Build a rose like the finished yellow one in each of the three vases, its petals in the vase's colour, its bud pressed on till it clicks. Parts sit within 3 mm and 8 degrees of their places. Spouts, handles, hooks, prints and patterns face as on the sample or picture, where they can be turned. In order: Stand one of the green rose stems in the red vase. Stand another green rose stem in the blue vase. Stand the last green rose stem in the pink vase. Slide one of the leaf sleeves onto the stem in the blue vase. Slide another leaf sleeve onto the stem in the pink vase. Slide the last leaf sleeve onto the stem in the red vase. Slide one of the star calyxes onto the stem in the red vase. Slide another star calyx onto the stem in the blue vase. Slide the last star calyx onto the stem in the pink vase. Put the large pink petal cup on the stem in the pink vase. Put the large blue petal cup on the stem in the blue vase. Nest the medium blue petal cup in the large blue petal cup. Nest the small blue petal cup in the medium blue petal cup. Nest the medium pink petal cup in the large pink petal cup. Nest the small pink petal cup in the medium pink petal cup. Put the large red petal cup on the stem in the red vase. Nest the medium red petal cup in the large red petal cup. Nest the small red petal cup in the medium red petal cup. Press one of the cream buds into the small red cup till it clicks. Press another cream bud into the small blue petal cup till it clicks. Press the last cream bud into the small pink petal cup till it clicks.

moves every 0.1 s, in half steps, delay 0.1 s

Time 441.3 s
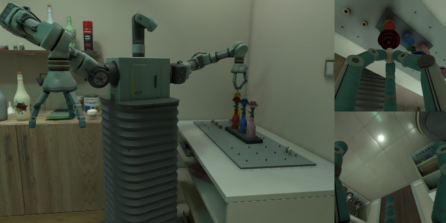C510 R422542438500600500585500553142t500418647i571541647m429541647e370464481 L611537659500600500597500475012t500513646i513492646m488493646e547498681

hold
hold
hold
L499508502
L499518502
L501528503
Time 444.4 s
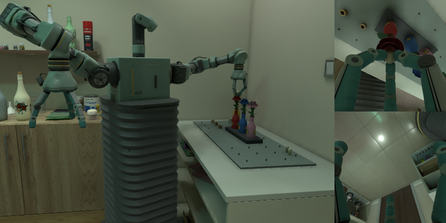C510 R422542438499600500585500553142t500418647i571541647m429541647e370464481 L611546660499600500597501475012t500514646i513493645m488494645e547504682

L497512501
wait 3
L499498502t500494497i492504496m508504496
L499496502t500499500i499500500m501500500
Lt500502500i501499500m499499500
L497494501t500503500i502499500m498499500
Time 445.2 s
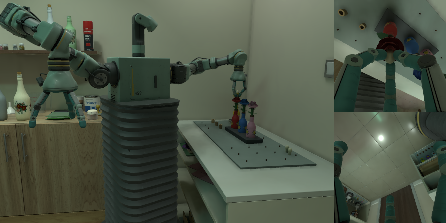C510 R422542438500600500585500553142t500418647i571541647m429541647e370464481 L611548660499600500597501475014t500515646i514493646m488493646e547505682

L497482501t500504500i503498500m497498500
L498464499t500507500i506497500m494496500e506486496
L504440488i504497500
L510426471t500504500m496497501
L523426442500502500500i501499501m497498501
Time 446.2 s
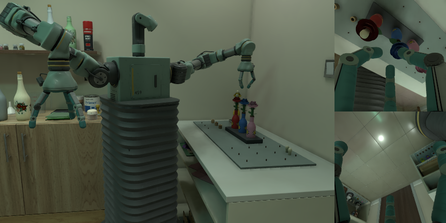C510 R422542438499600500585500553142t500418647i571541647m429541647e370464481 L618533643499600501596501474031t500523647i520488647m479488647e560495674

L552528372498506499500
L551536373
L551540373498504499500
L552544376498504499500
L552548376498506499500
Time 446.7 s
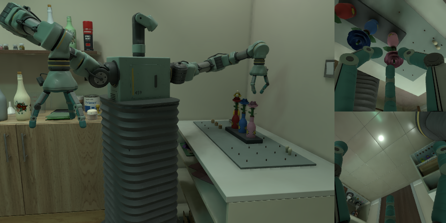C510 R422542438499600500585500553142t500418647i571541647m429541647e370464481 L629539617499600500596501471031t500524647i520488647m479488647e578500660

L550552380
L548558381501504498500
L547562382501504498500
L545568386501506498500
L543574389
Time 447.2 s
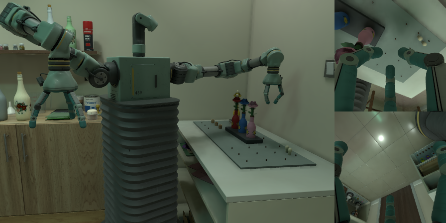C510 R422542438499600500585500553142t500418647i571541647m429541647e370464481 L640550592499600500595501468031t500524647i520488647m479488647e593510641

L541584397498506499500
L538592403e530548401
L535602414498504499500e521550410
L529610425499504497500e516554416
L521616441
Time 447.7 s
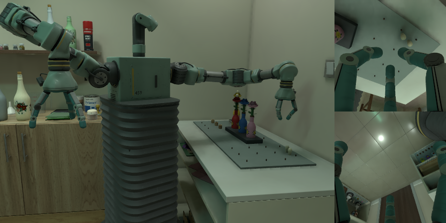C510 R422542438499600500585500553142t500418647i571541647m429541647e370464481 L649568571499600500593501464031t500524647i520488647m479488647e600521621

L515618458
L508600475
L504574488
L499542497
hold
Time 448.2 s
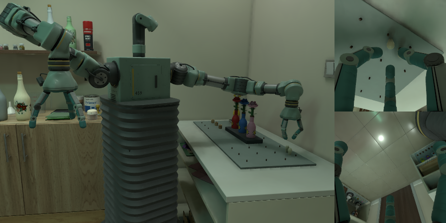C510 R422542438499600500585500553142t500418647i571541647m429541647e370464481 L653590562500600500593500463031t500524647i520488647m479488647e601531610

hold
L497498501
hold
hold
L497510501
L497522501
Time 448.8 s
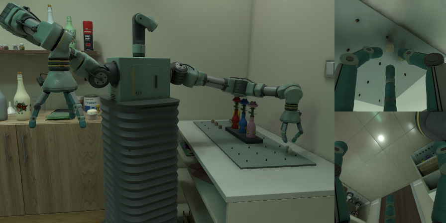C510 R422542438500600500585500553142t500418647i571541647m429541647e370464481 L653592562500600500593500463031t500524647i520488647m479488647e600533610

L497534501
L498536499
L497534501
L497528501
L499518502
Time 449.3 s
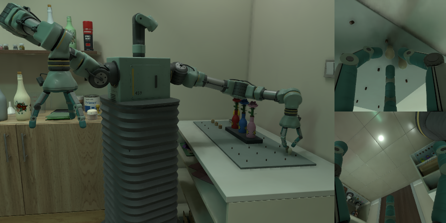C510 R422542438499600500585500553142t500418647i571541647m429541647e370464481 L652599562500600500593500463031t500524647i520488647m479488647e600535609

hold
hold
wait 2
Lt500495500i495503500m504503500
L497496501
Lt500495500i495503500m505503500
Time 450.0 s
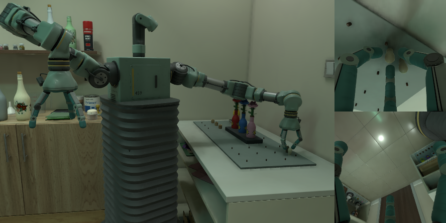C510 R422542438500600500585500553142t500418647i571541647m429541647e370464481 L653601562500600500593500463030t500522647i520489647m480488647e600537609

Lt500495500i495503500m505502500
Lt500495500i495503500m505502500
Lt500495500i495503500m505503500
Lt500499500i498501499m501501499
Lt500495497i492504495m507504496
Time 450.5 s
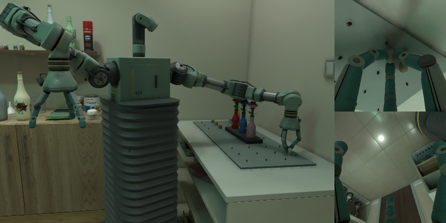C510 R422542438500600500585500553142t500418647i571541647m429541647e370464481 L653601562500600500593500463015t500515647i513493648m486492647e600537609

Lt500490494i486508491m513508492
Lt500487493i483510489m517510490
Li484509490
hold
hold
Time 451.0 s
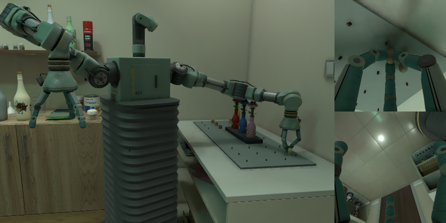C510 R422542438499600500585500553142t500418647i571541647m429541647e370464481 L653601562500600500593500463012t500514646i512494646m487493646e600537609

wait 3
L497488501
L496472503
L495448504
L494426508
L492402516
L486384527
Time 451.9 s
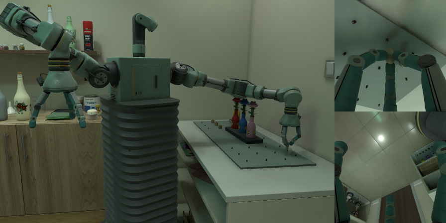C510 R422542438499600500585500553142t500418647i571541647m429541647e370464481 L652595562500600500593500463012t500514646i512494646m487493646e600534610

L477372540
L470370554
L464374567
L458382577
L453390588
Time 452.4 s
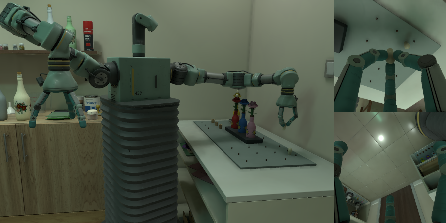C510 R422542438499600500585500553142t500418647i571541647m429541647e370464481 L649571570501600500593499463012t500514646i512494646m487493646e600522621

L447398594
L445404600
L443412603
L443418608
L441424611
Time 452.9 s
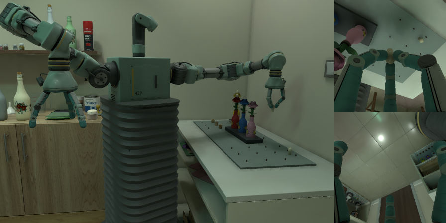C510 R422542438499600500585500553142t500418647i571541647m429541647e370464481 L639551589501600500593499463012t500514646i512494646m487493646e593510640

L437428614
L436432616i484508491
L435436618
L435444619
L435462619
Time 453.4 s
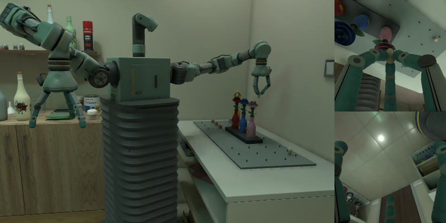C510 R422542438499600500585500553142t500418647i571541647m429541647e370464481 L627537611501600499593499463012t500514646i512494646m487493646e579500659

L437488614
L449512595
L465532563
L481534533
L492524512
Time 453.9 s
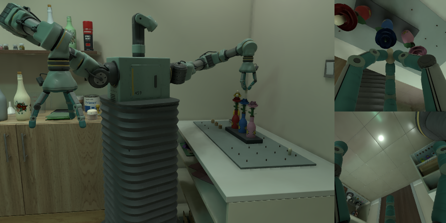C510 R422542438500600500585500553142t500418647i571541647m429541647e370464481 L616535632500600499593499463012t500514646i512494646m487493646e562496673

hold
hold
L497498501
hold
L499500502
L501508503498502499500
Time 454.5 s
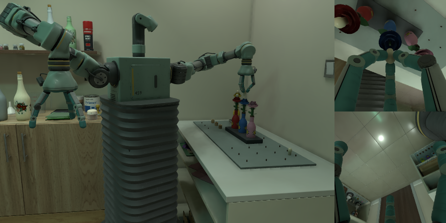C510 R422542438499600500585500553142t500418647i571541647m429541647e370464481 L615538634500600500593500463012t500514646i512494646m487493646e560498674

L502520505
L500526504496500498500
L500528504
L499526502
L497522501
